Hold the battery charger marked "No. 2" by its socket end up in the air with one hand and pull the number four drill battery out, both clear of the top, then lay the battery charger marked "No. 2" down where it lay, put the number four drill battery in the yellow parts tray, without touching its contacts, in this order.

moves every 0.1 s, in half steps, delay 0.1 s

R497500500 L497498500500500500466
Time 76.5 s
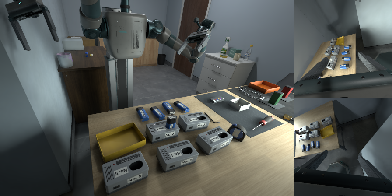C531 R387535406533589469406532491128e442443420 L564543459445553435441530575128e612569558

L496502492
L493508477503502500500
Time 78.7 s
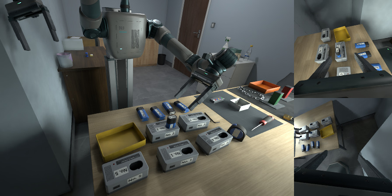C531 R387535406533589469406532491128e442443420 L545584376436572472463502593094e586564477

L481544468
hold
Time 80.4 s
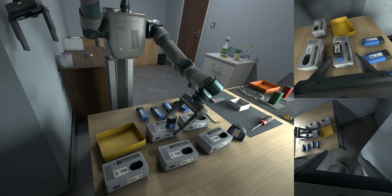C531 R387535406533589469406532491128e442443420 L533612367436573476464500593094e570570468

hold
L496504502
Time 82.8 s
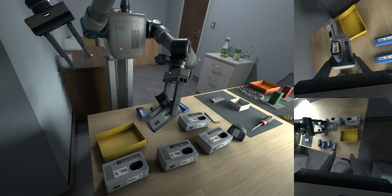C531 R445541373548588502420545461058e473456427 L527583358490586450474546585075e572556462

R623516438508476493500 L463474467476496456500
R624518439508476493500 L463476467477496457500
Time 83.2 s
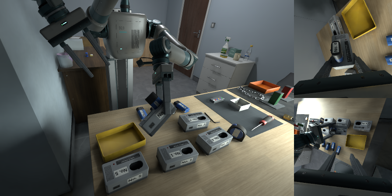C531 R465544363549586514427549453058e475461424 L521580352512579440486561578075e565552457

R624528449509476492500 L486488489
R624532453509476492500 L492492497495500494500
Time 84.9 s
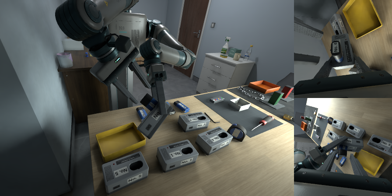C531 R500558351549581531441557443058e478481413 L519579349519574436492566575075e561550454

hold
hold
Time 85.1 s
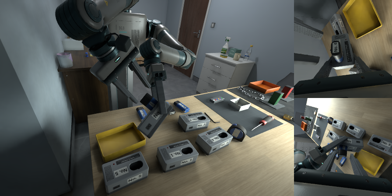C531 R500558351549581531441557443058e478481413 L519579350519574436492566574075e561550454

hold
R508510509500498500500
R518524516
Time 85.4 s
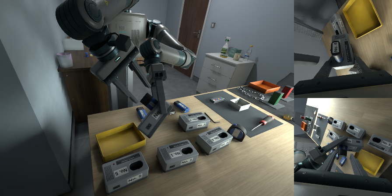C531 R500558351549581531441557443058e478481413 L519578350519574436492566574075e561550454

R529542525
R534550528
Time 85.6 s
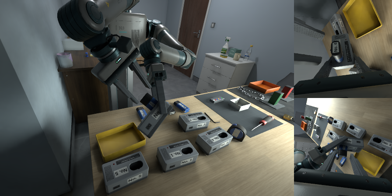C531 R501559352549581531442557442058e479481413 L519578350519574436492566574075e561550454

R529544525 L499494504
R519530517
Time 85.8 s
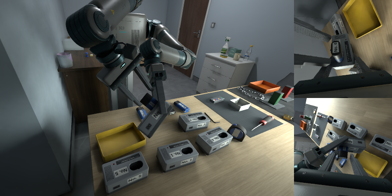C531 R504563354549581531442557442058e481483414 L519579350519574436492566574075e561550454

R510516510
hold
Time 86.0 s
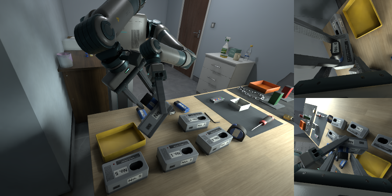C531 R506567355549581531442557442058e483485415 L519578350519574436492566574075e561550454

hold
R499498504500500500460
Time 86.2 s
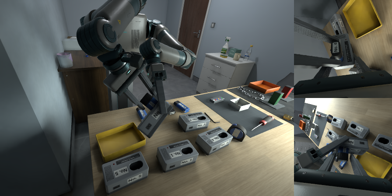C531 R506567355549581531442557442058e484485415 L519578350519574436492566574075e561550454

R499496504500500500460
R499496504500500500460
hold
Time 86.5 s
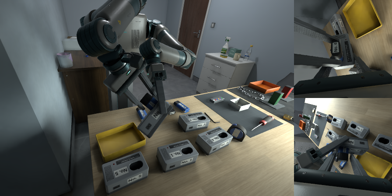C531 R506568355549581531442557442058e484485415 L519578350519574436492566574075e561550454

hold
R500498503500500500460
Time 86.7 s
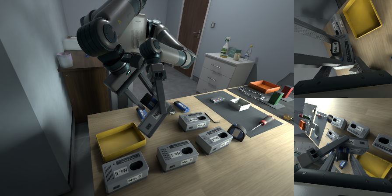C531 R506568356549581531442557442044e484485415 L519578350519574436492566574075e561550454

R500498503500500500490
R499496504500500500490
R495494506500500500490
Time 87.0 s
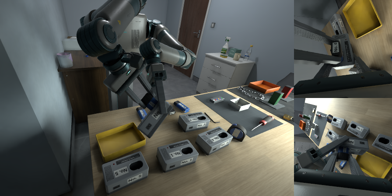C531 R506568355549581532442558442044e484485415 L519579350519574436492566574075e561550454

R486488509
R478484513
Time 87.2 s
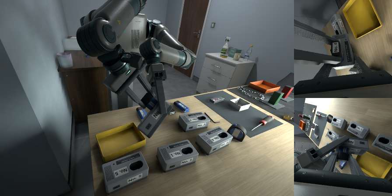C531 R506567356549581531442558443044e484485415 L519578350519574436492566574075e561550454

R464474518
R452468524
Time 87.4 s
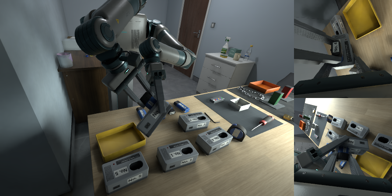C531 R505567356550581531442557442044e484484416 L518578350518574436492567574075e561550454

R442462526e483468502
R445464526
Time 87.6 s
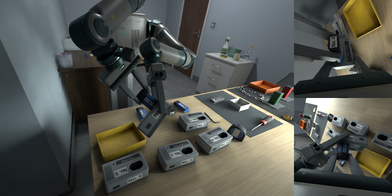C531 R501564358549581531442558442044e483482417 L519578350519574436492566574075e561550454

R452468524
R463474519
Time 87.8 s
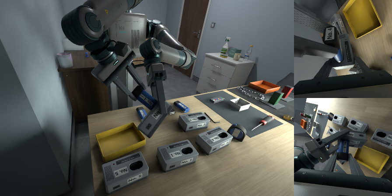C531 R496562360549581531442558443044e482479417 L519578350519574436492566574075e561550454

hold
R490490507
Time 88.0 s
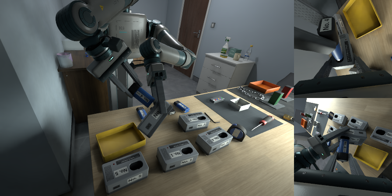C531 R493560361549581531442558443044e482477418 L519578350519574436492566574075e561550454

hold
hold
